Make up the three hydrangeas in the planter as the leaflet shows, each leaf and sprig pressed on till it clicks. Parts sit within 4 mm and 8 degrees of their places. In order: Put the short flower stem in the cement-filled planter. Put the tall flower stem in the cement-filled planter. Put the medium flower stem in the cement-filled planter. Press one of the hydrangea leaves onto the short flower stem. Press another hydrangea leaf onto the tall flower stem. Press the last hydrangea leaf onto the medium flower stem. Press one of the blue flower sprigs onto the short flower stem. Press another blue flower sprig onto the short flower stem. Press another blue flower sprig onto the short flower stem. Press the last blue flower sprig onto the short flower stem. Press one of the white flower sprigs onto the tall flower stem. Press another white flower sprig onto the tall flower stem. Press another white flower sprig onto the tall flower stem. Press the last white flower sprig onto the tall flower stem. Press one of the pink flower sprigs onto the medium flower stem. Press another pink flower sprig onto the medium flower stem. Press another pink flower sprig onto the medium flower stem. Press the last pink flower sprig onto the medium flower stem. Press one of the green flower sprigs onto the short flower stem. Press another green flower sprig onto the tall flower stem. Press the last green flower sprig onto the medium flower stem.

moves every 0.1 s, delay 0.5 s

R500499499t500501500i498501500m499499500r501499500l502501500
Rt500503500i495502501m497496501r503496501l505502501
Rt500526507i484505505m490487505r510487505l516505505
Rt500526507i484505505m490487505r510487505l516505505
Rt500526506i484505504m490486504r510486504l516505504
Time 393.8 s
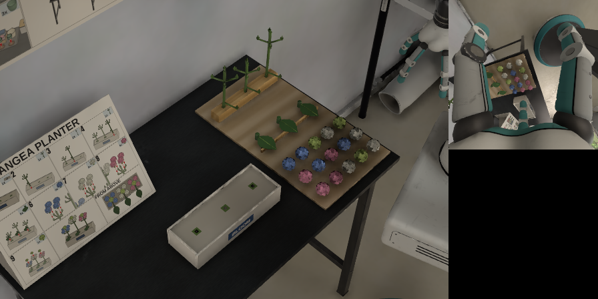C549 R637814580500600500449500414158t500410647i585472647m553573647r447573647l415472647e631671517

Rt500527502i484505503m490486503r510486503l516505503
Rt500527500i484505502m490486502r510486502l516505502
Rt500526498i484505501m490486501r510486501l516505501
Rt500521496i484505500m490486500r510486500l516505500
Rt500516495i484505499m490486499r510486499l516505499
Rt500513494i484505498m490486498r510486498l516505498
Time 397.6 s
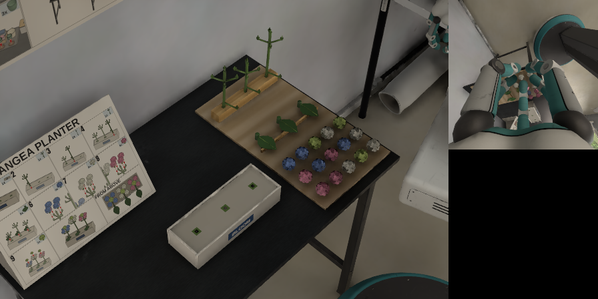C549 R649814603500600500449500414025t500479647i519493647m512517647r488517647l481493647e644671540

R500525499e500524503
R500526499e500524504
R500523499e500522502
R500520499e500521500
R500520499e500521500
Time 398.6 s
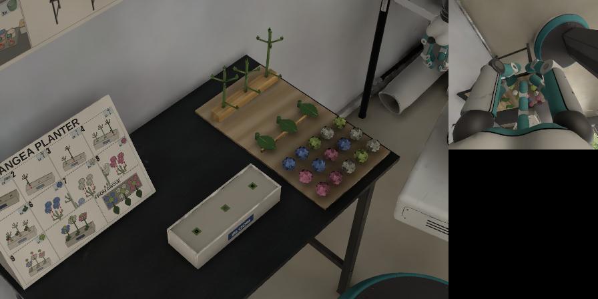C549 R649832603500600500449500414025t500479647i519493647m512517647r488517647l481493647e644690541

R500520500e500521500
R500520500e500521500
R500520499e500521500
R500519499e500520499
R500519499e500520499
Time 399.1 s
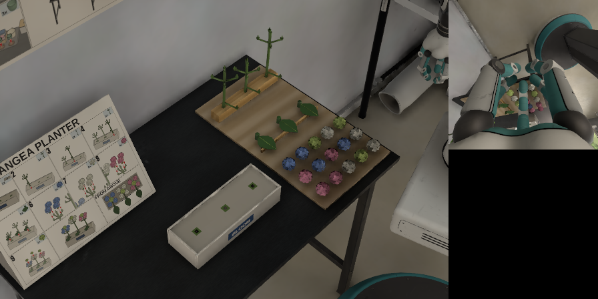C549 R649842603500600500449500414025t500479647i519493647m512517647r488517647l481493647e644699541

R500518499e500520498
R500513499e500518496
R500507499e500511497
hold
hold
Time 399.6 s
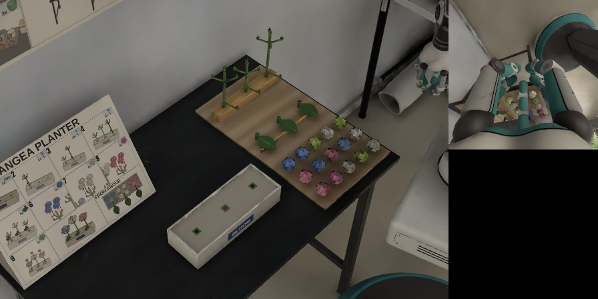C549 R649854603500600500449500414025t500479647i519493647m512517647r488517647l481493647e644710541

R489497500500504500500
R476494500500509500500
R463490500500513500500
R454488499500516500500
R449486499500518500500
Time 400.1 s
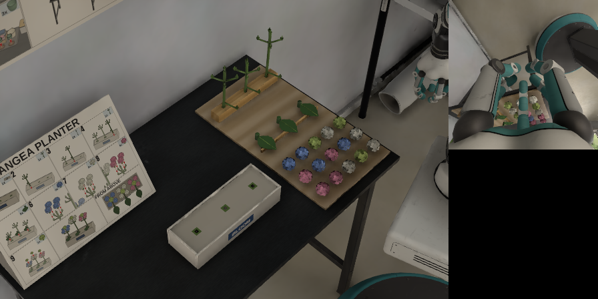C549 R649859603500600500449500414025t500479647i519493647m512517647r488517647l481493647e644717540

R448486500500519500500
R449486500500519501500
R449487500500519501500
R449486500500519501500
R449486500500519501500
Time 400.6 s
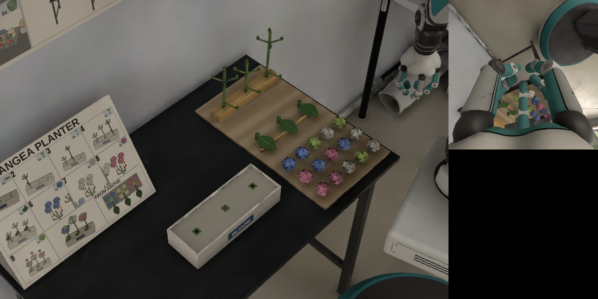C549 R632855603500600500432500427025t500479647i519493647m512517647r488517647l481493647e635715537

R450486501500519501500
R452487501500519500500
R454488503500519500500
R455489504500519501500
R454489506500518501500
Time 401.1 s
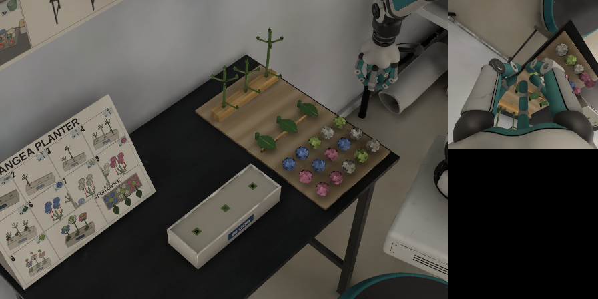C549 R604848604500600500411500455025t500479647i519493647m512517647r488517647l481493647e625715534

R453489508500517501500
R452489510500517501500
R451489511500518501500
R450489513500518500500
R451490515500518500500
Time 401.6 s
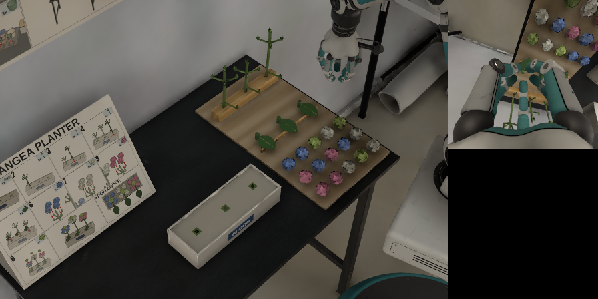C549 R579842607501600500401501488025t500479647i519493647m512517647r488517647l481493647e615718535

R451491517501518501500
R452491517501519501500
R456493516500519501500
R462496514500517501500
R470503511501513501500
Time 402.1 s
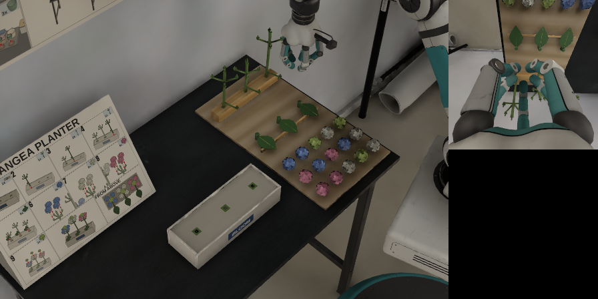C549 R552836613501600500402501521025t500479647i519493647m512517647r488517647l481493647e603727541

R477511507501508501500
R486519505
R494522503500501500500
R499515500
hold
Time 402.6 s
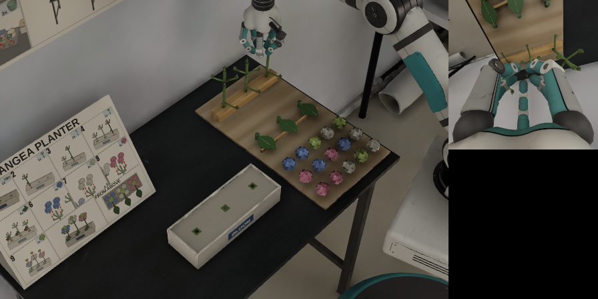C549 R528833623500600500414501552025t500479647i519493647m512517647r488517647l481493647e591743548

hold
hold
hold
R500499500
R500504500
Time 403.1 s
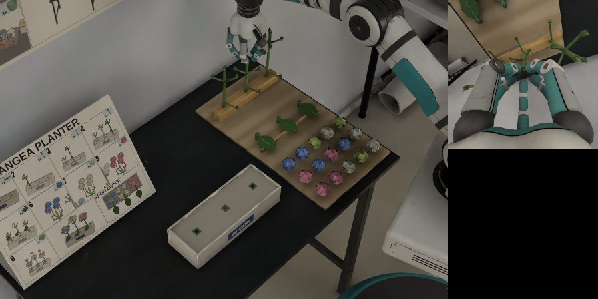C549 R523842625501600500417501556025t500479647i519493647m512517647r488517647l481493647e587750551

R500514500500500501500
R501521500
R501521501
R501515500
hold
hold
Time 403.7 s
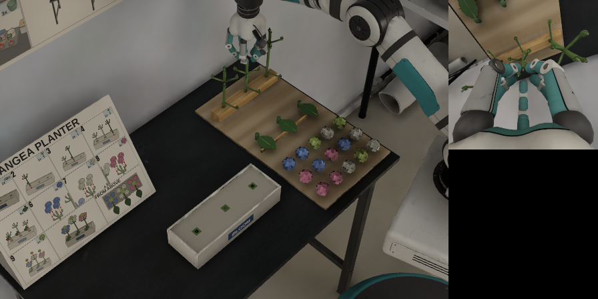C549 R523843625500600500417500556025t500479647i519493647m512517647r488517647l481493647e587751551

hold
hold
hold
R501499500
hold
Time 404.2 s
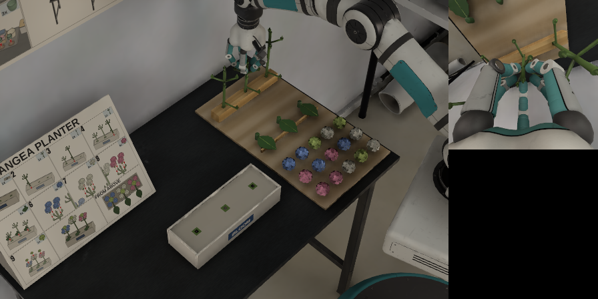C549 R523851625500600500417500556025t500479647i519493647m512517647r488517647l481493647e586754552

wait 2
Rt500503500i497501500m498497500r502497500l503501500
Rt500505500i495502500m497496500r503496500l505502500
Rt500505500m497496500r503496500
Rt500505500i495502500m497495500r503495500l505502500
Rt500505500i495502500m497495500r503495500l505502500
Rt500505500i495502500m497495500r503495500l505502500
Rt500505500i494502500m497495500r503495500l506502500
Rt500505499i494502499m496495499r504495499l506502499
Rt500506499i493502501m495494501r505493501l508502501
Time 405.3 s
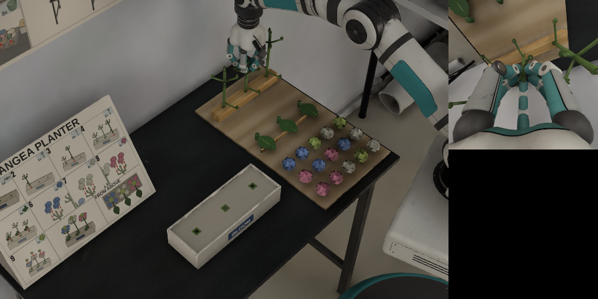C549 R523851625500600500417500556018t500484647i516495647m510514647r490514647l484495647e586754552

Rt500503499i492502500m496494499r505493500l508503500
Rt500506496i490503493m494491493r506491493l510503493
Rt500511493i484505487m490486487r510487486l516505487
Rt500513492i482506485m489486486r511486485l517506485
Rt500511493i483506487m490487488
